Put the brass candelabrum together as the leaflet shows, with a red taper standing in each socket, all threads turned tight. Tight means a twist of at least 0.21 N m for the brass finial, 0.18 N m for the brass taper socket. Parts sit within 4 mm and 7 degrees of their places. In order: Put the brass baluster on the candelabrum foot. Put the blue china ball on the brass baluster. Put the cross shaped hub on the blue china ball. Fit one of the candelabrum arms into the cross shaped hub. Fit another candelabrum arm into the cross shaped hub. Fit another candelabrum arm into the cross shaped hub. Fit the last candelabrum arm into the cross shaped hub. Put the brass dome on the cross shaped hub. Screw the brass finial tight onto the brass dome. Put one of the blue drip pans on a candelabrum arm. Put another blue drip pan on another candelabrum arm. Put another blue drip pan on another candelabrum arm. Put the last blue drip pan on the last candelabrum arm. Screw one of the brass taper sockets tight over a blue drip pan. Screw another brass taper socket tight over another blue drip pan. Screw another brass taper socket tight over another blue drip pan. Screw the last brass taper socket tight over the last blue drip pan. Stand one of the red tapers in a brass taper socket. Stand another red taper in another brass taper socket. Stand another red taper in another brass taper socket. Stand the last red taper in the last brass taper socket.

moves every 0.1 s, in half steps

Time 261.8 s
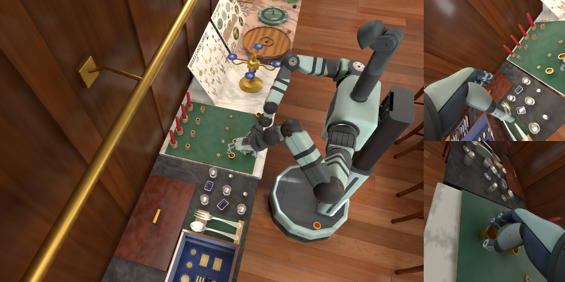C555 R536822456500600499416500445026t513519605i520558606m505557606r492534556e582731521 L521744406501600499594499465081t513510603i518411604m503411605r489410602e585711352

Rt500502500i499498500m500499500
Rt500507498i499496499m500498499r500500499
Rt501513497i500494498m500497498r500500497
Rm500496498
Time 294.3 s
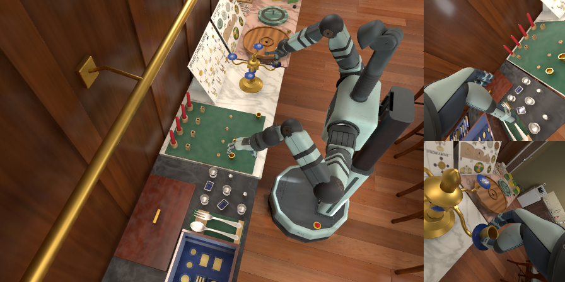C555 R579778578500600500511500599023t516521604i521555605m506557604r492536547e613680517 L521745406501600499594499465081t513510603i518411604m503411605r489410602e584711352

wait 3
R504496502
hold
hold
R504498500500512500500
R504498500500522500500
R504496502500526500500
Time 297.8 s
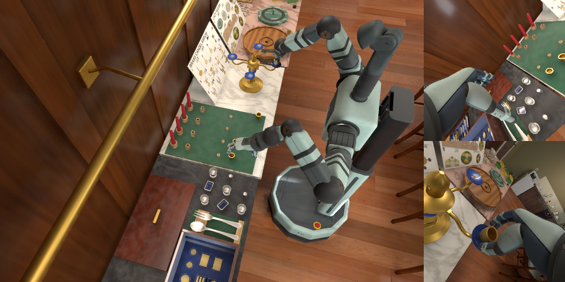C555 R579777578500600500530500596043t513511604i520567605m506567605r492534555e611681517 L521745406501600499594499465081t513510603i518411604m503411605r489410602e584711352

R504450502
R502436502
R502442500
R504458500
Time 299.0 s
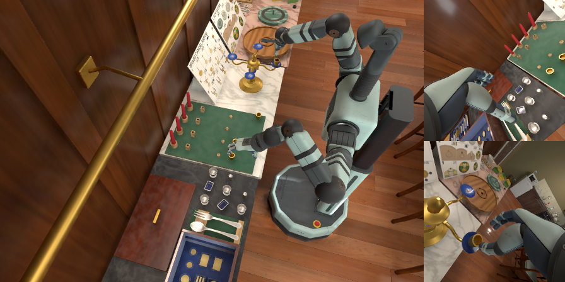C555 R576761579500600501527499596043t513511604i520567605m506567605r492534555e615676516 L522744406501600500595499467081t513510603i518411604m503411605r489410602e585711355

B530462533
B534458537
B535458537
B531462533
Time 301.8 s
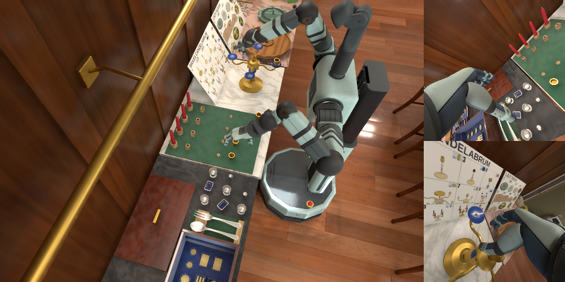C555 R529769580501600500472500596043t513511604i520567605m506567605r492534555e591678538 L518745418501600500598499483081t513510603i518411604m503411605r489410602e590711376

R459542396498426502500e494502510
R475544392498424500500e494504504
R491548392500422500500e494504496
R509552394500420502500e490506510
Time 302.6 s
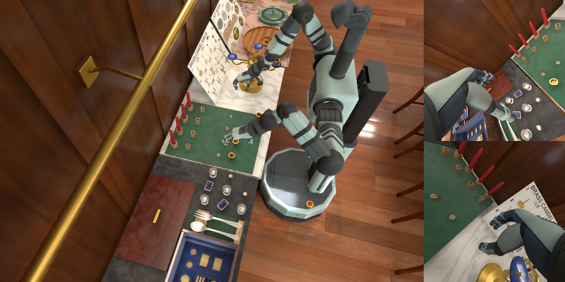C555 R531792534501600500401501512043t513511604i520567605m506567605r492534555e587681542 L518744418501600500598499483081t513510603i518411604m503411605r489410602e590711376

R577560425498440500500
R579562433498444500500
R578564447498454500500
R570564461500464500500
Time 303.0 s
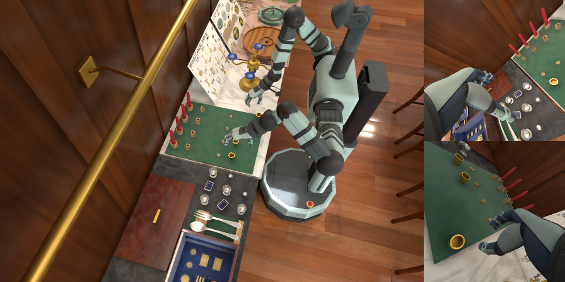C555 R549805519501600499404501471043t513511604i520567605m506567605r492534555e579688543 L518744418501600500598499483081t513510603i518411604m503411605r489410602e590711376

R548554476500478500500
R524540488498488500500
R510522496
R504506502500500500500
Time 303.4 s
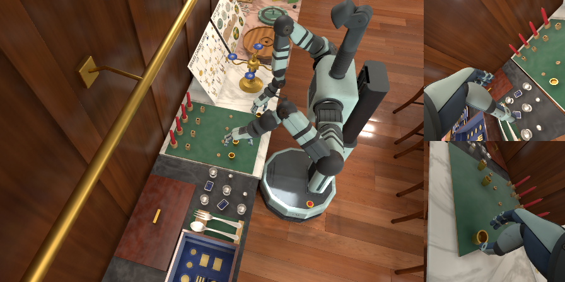C555 R555814516501600499408500460043t513511604i520567605m506567605r492534555e571697543 L518745418501600500598499483081t513510603i518411604m503411605r489410602e590711376

hold
hold
R502520504
R502538506
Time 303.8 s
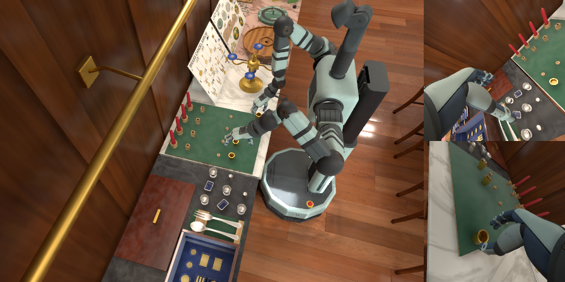C555 R555816516501600499408501461043t513511604i520567605m506567605r492534555e570699543 L518744418501600500598499483081t513510603i518411604m503411605r489410602e590711376

R500538504
R500528502
R504514502
hold
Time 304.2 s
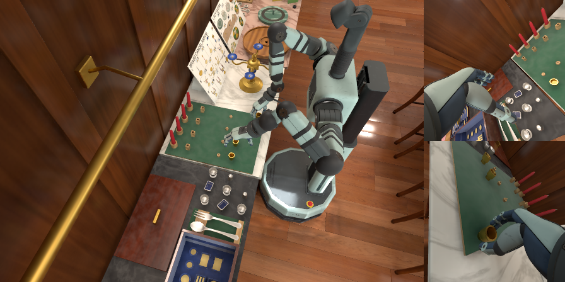C555 R555822516501600499408501461043t513511604i520567605m506567605r492534555e566706543 L518745418501600500598499483081t513510603i518411604m503411605r489410602e590711376

hold
hold
hold
hold
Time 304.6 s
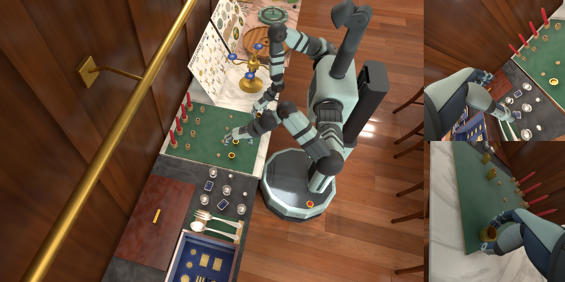C555 R555822516501600499408501461043t513511604i520567605m506567605r492534555e566706543 L518744418501600500598499483081t513510603i518411604m503411605r489410602e590711376

R500500500
R500498500
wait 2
R502500502
hold
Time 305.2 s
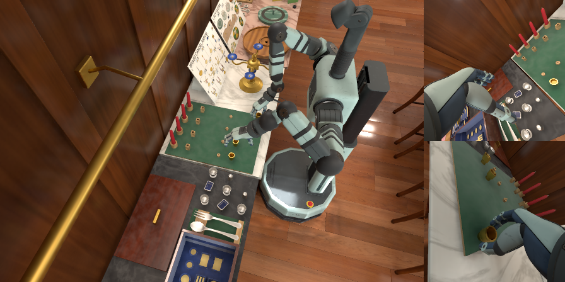C555 R555822516501600499408501461043t513511604i520567605m506567605r492534555e566705543 L518744418501600500598499483081t513510603i518411604m503411605r489410602e590711376

Rt500504500i500497500m500497500
R502502502t500505500i500495500m500495500
R502504502t500505500m500495500
Rt500504500i500496500m500495500
Rt500504500i500496500m500495500
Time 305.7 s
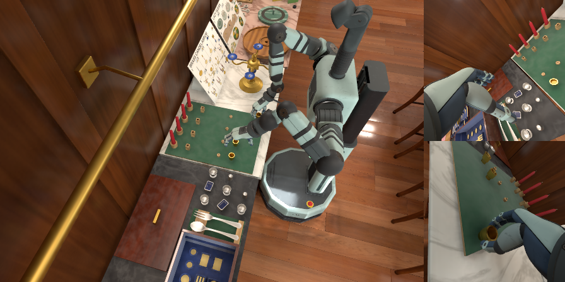C555 R555823516501600499408501461032t513517605i520562605m506561605r492534555e565706543 L518744418501600500598499483081t513510603i518411604m503411605r489410602e590711376

Rt500504500i500496500m500495500
Rt500504500i500496500m500495500
Rt500499500i500496500m500495500
Rt500503499i500499500m500499499
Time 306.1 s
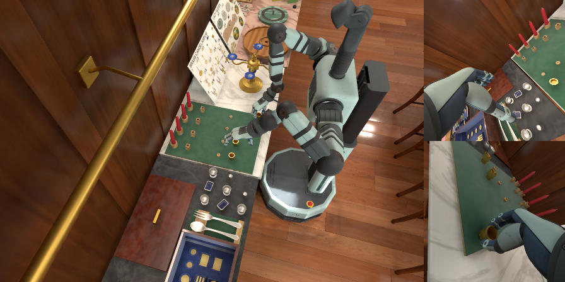C555 R555823516501600499408500461027t513517605i520557605m506556606r492534555e565706543 L518744418501600500598499483081t513510603i518411604m503411605r489410602e590711376

Rt500508498i500499499m500498498r500500499
Rt501513497i500498499m499497498r500500497
Ri500496499m499495499
Ri499495499
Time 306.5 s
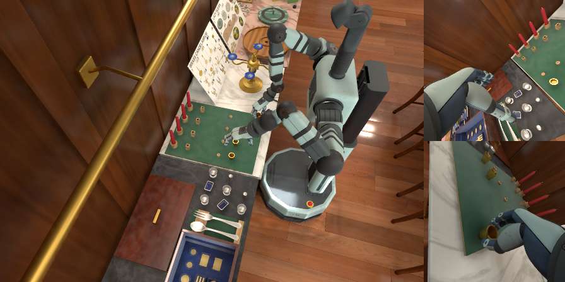C555 R555823516501600499408501461025t513521604i520558605m505557605r492534553e565706543 L518744418501600500598499483081t513510603i518411604m503411605r489410602e590711376

Ri499494499m500494498r500500498
Rr500500498
R502490502r500500498
R502474502
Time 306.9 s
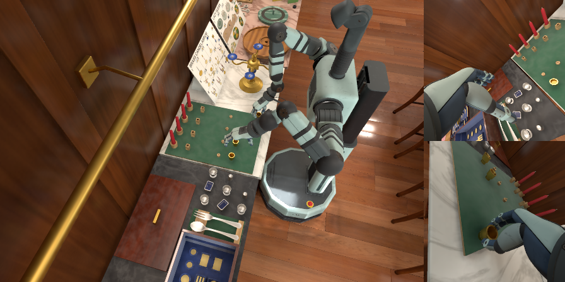C555 R555821516501600499408501461024t513520604i520558605m505556605r492534550e566705543 L518745418501600500598499483081t513510603i518411604m503411605r489410602e590711376

R502452508500488500500t500510498r500500498
R504430520500468500500
R504416530500450500500
R504416538500432500500r500501498
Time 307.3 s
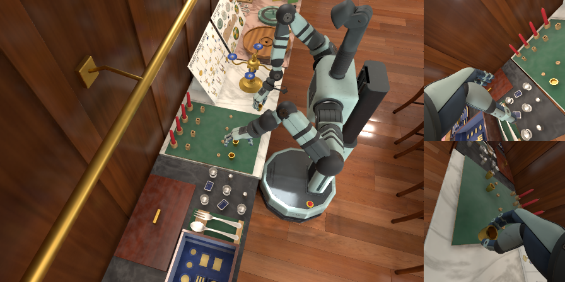C555 R555806521501600500423501437025t513520604i520558605m505556605r492534549e575693559 L518744418501600500598499483081t513510603i518411604m503411605r489410602e590711376

R504422544498416500500
R502428550498408500500
R502432558500402500500
R505434566500396500500r499501499
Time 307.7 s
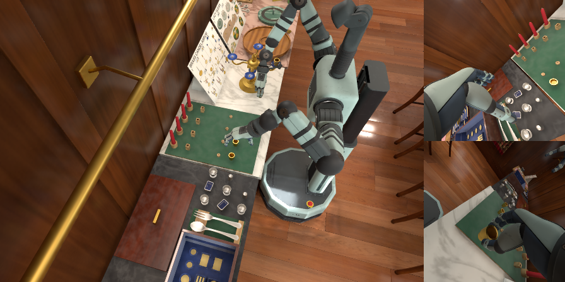C555 R555790532500600500483500402025t513520604i520558605m505556605r492535547e591686577 L518744418501600500598499483081t513510603i518411604m503411605r489410602e590712376

R505436572500390498500
R505438580502388498500
R505438588502386500500
R505438596502386500500
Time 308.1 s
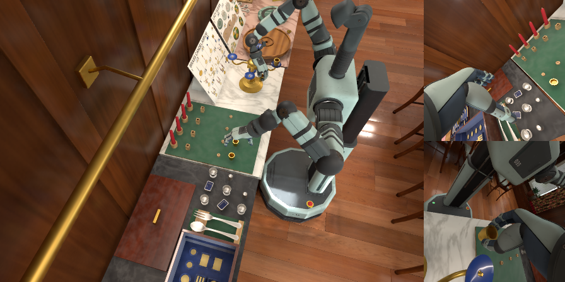C555 R555777550499600499563500422025t513520604i520558605m505556605r491536546e592683573 L518744418501600499598499483081t513510603i518411604m503411605r489410602e590711376

R505440604502390498500
R505442612502398498500
R507446620502418498500
R507450624504442500500e462520450
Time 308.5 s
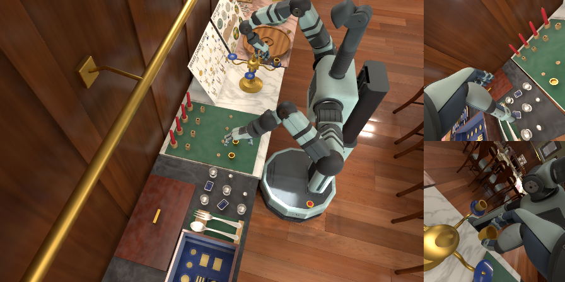C555 R556765574500600499598500479025t513520604i520558605m505556605r491536546e588681556 L518745418501600500598499483081t513510603i518411604m503411605r489410602e590712376

R507458628504470500500e464532512
R507472632502490498500e479534572
R507490636e491538600
R509510628502500500500e491548594
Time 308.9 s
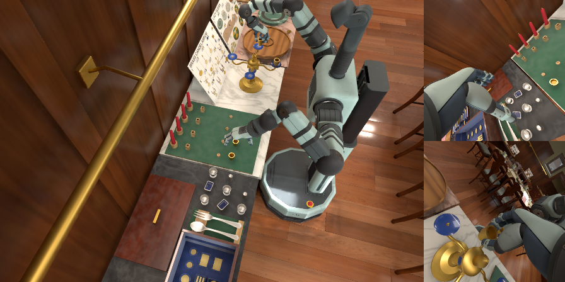C555 R556760603501600499599499488025t513520604i520558605m505556605r491536546e583688567 L518744419501600499598499483081t513510603i518411604m503411605r489410602e590711376

R509540606e481558570
R505560576
R502558540
R500542514
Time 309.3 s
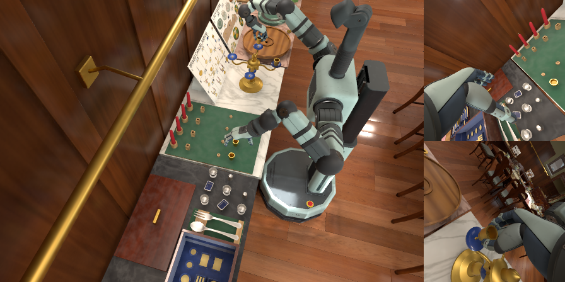C555 R557772617501600499599499488025t513520604i520558605m505556605r491536546e578700579 L518744419501600499598499483081t513510603i518411604m503411605r489410602e590712376

R502520500
hold
hold
hold
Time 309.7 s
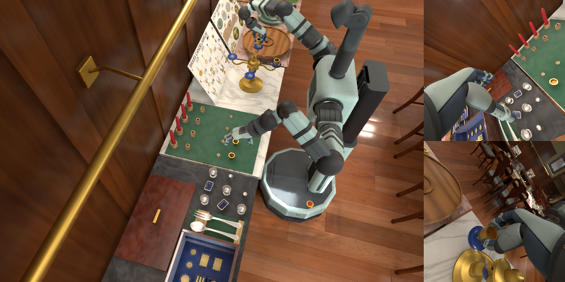C555 R557773617500600500599500488025t513520604i520558605m505556605r491536546e577701578 L518744418501600500598499483081t513510603i518411604m503411605r489410602e590712376

hold
hold
R502500500
hold
R504500498
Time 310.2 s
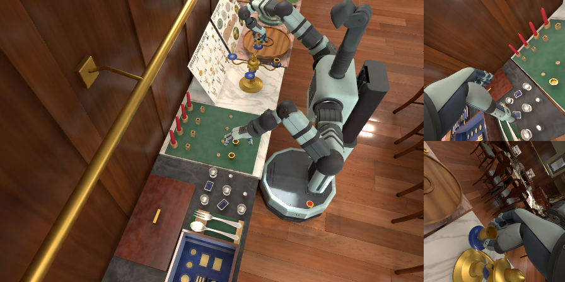C555 R557773617500600500599500488025t513520604i520558605m505556605r491536546e577702578 L518744418501600499598499483081t513510603i518411604m503411605r489410602e590712376

hold
hold
R504506498502500498500
R502514498502500496500
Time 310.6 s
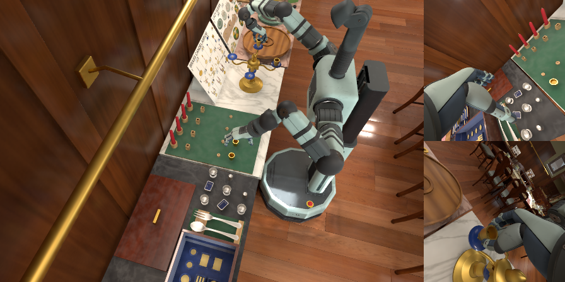C555 R557774617502600501599499488025t513520604i520558605m505556605r491536546e576702577 L518744418501600499598499483081t513510603i518411604m503411605r489410602e590712376

R502518498
R502516500
R502510500
hold
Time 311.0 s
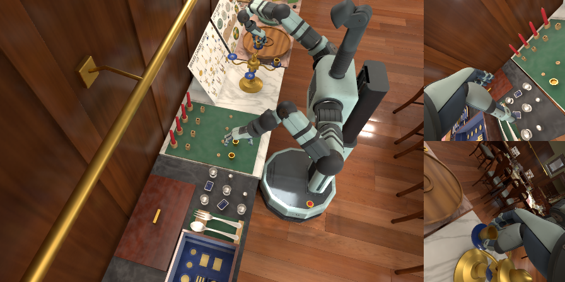C555 R557777616502600501599498488024t512520604i520558605m505556605r491536546e574704577 L518744418501600500598499483081t513510603i518411604m503411605r489410602e590712376

R504500500
hold
hold
R504502502500526500500t502517496i499492498m500493498r500500501
R502502500500558500500t502521494i499489497m500491497
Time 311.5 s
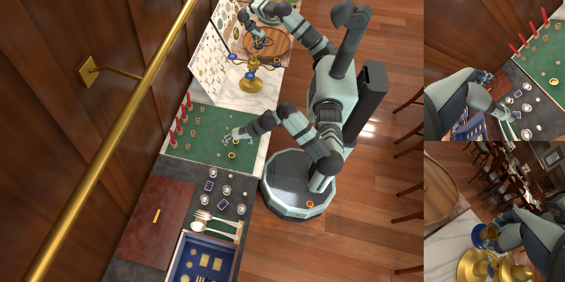C555 R557777616503600501597498474024t512520604i520557605m505556605r491536547e576704580 L518745418501600500598499483081t513510603i518411604m503411605r489410602e590712376

R502500502500584500500t502522494
R504500502500602500500t502522493i499488496m500490496
R504500502500610500500t503522493
R502500500500610500500t505522493i498489497m499489496
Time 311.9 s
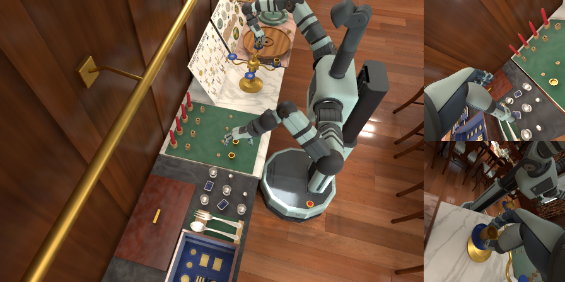C555 R556777617503600500553498415023t510521604i520556605m506556605r491536547e592703597 L518744418501600500598499483081t513510603i518411604m503411605r489410602e590712376

R502500500500610500500
R502500502500610500500
R502500502500610500500
R504500500500610500500
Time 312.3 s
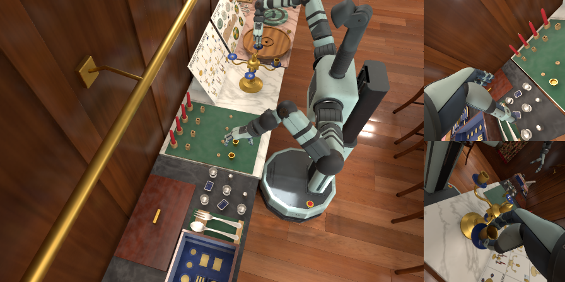C555 R556777617502600498473499404023t512521604i519557605m505556605r491536547e611700605 L518744418501600500598499483081t513510603i518411604m503411605r489410602e590712376

R504500500500602502500
R502500500500594500500
R502502500500596500500e538456470
R502502498500604500500
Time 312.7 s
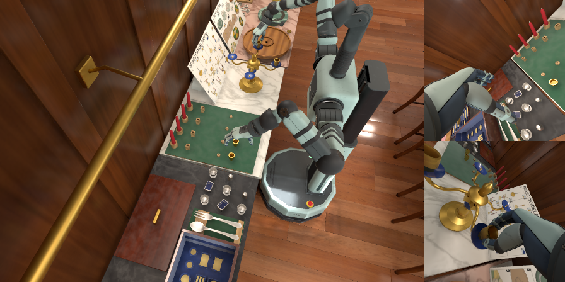C555 R557777618499600498414499448023t512521604i519557605m505556605r491536547e627693603 L519744419501600499598499483081t513510603i518411604m503411605r489410602e590711376

R502500498500608500500e475428428
R504500498500608500500e447432412
R504500498500608500500e415440395
R504500500500606500500e383458377
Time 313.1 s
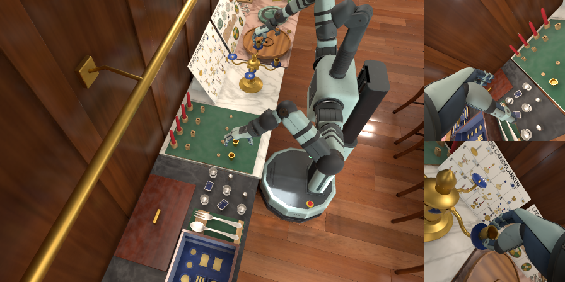C555 R557777618498600498404498528023t513521604i519557605m505556605r491536547e617678584 L518744418501600499598499483081t513510603i518411604m503411605r489410602e590711377

R502500498500604500500e377480369
R502500498502602500500
R502500498500600500500
R502500498500600500500
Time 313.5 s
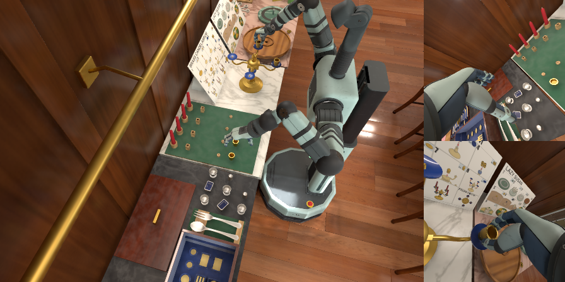C555 R557777617497600500450499587023t513521604i519557605m505556605r491536547e595676557 L518744418501600499598499483081t513510603i518411604m503411605r489410602e590711376

R502500500500604500500
R502500500500608500500
R502500500500610500500
R500500500500610500500
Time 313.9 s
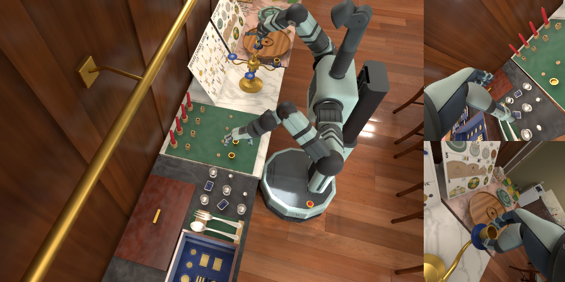C555 R557777617499600502528498596023t513521604i519557605m505555605r491536547e583684544 L518745418501600500598499483081t513510603i518411604m503411605r489410602e590711376

R500500500500610500500
R502500502500610500500
R502500502500610500500
R502500502500610500500
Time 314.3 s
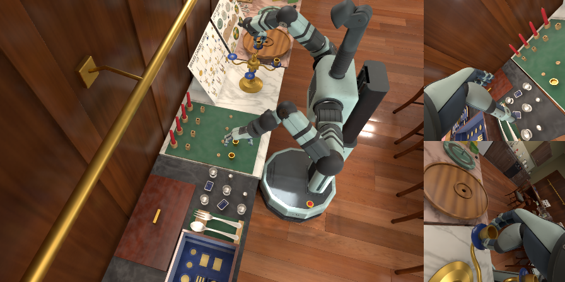C555 R557777617501600503590497544023t513521604i519557605m505555605r491536547e575692553 L518745418501600500598499483081t513510603i518411604m503411605r489410602e590711376

R502500502498610500500
R502500502498610500500
R502500502498610502500
R502500502500608502500
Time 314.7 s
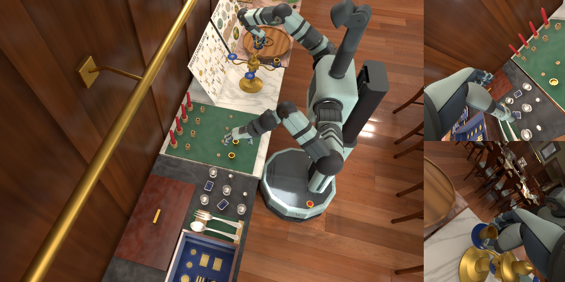C555 R557777617503600502593498463023t513521604i519557605m505555605r491536547e574701572 L518744418501600500598499483081t513510603i518411604m503411605r489410602e590712376

R502500502498608500500
R504500502498610500500
R504500502500604502500
R504500502500586502500e551516568
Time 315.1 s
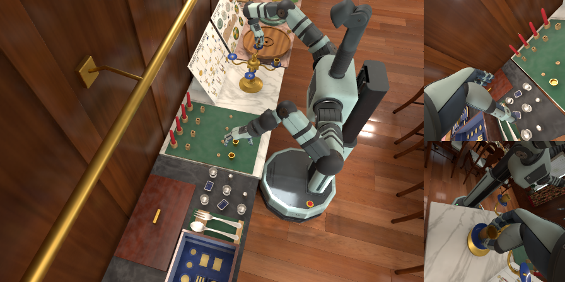C555 R557777617503600500539499408023t513521604i519557605m505555605r491536547e581707590 L518744418501600500598499483081t513510603i518411604m503411605r489410602e590712376

R504500502498564500500e546510552
R504500500498534500500
hold
hold
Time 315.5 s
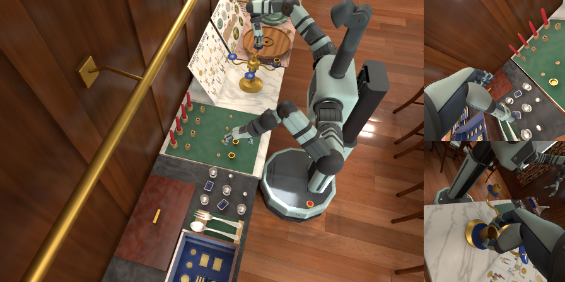C555 R557777617503600498518498402023t512521604i519557605m505556605r491536547e588708597 L518744418501600499598499483081t513510603i518411604m503411605r489410602e590712376

hold
R504500500500498500500t502515497i499492498m500493498
R504500500500496500500t500503500i500498500m500498500
Rt500499500i500501500m500501500
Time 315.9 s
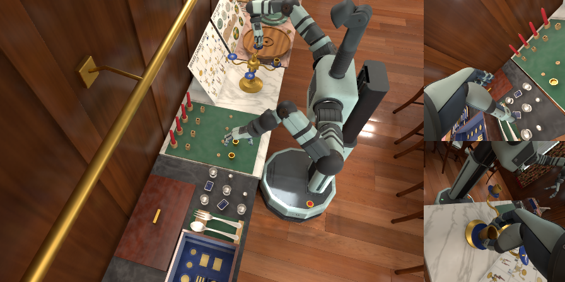C555 R557777617503600499520498402025t512519605i519558605m505556606r491536547e588708597 L518744418501600499598499483081t513510603i518411604m503411605r489410602e590712376

hold
Ri500501500m500501500
Rt500500499i500501500m500501500
R502500500500494500500t500497500i500504500m500504500
R502498500500482502500t501493500i500508500m500509500r500499503
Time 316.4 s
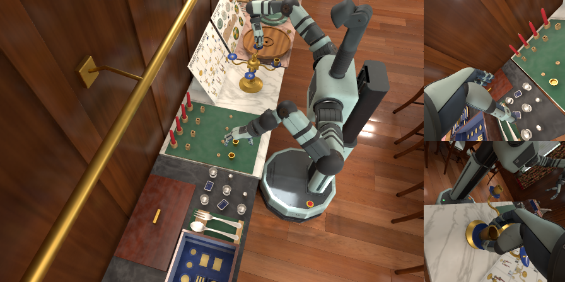C555 R557778617503600499523498403031t512517604i519561605m505560605r491536547e587708596 L518744418501600499598499483081t513510603i518411604m503411605r489410602e590712376

R502498498502448502500t501493500m500509499r501498505
R502498498502412502500t500496500m500505500r501498505
R502498496502396502500i500501500r500499504
R504498496502394502500m501500500r500500503
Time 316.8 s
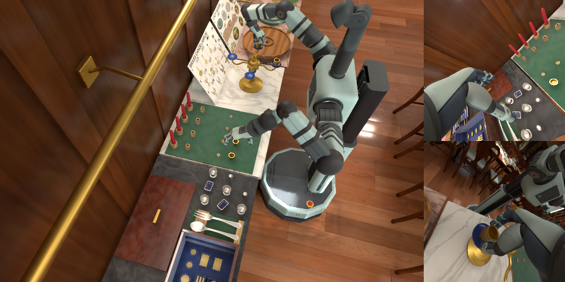C555 R557778617502600501578499437043t512512604i519567605m505567605r492534553e579704584 L518744418501600499598499483081t513510603i518411604m503411605r489410602e590711376

R504496498500392502500
R504496500500392502500r500500502
R504498502500394502500r500500501
R504498502500394502500
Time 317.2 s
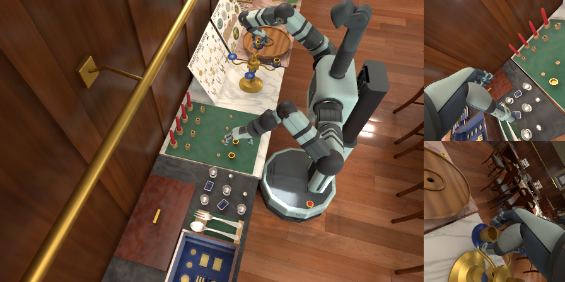C555 R557777617500600500599500514043t512512604i519567605m506567605r492534555e574697566 L518744418501600499598499483081t513510603i518411604m503411605r489410602e590712376

R502498500500394500500
R502498500502394500500
R502500502502394500500e519470428
R502500502500394500500
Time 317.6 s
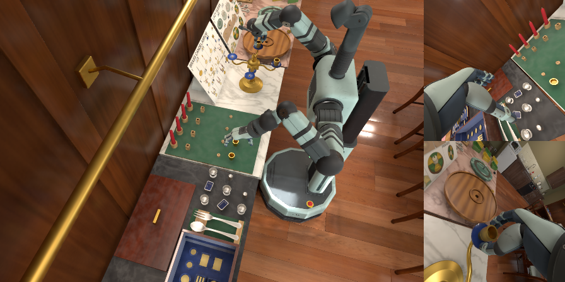C555 R557777617501600500558500581043t512512604i519567605m506567605r492534555e578689549 L518745418501600500598499483081t513510603i518411604m503411605r489410602e590712376

R502498502500394500500
R502498504500392502500
R502500502500392502500
R502500502500394500500
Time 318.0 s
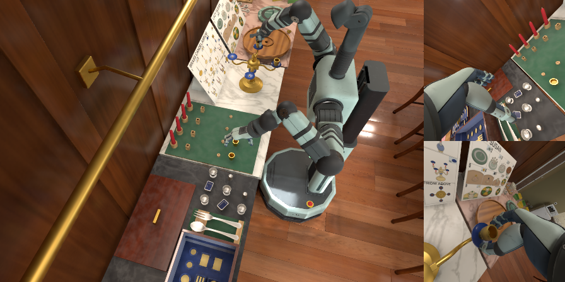C555 R557777616500600499481501598043t512512604i519567605m506567605r492534555e586681546 L518744418501600500598499483081t513510603i518411604m503411605r489410602e590712376

R500500504500392500500e553468570
R500502504500392500500e543482578
R502500502500392502500e531498582
R502498502500392502500
